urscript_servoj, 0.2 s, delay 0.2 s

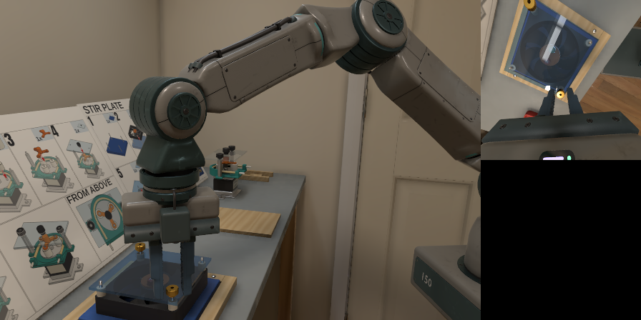R joints 11 46 41 77 -30 68 -70, 646 133 76, 0 0 -100, -98 -21 0, 24. Torso joints 406. Base. Camera 609 585 341, -10 -97 -22, -100 10 2
servoj([0.1911, 0.7989, 0.7090, 1.3479, -0.5231, 1.1850, -1.2203])
rq_move(200)
set_torso([0.406])
set_base([0.000, 0.000, 0.0000])

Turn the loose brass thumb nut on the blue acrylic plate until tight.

servoj([0.2827, 0.8738, 0.9100, 1.3410, -0.6860, 1.2576, -2.0553])
set_torso([0.405])
set_base([0.000, 0.000, 0.0002])
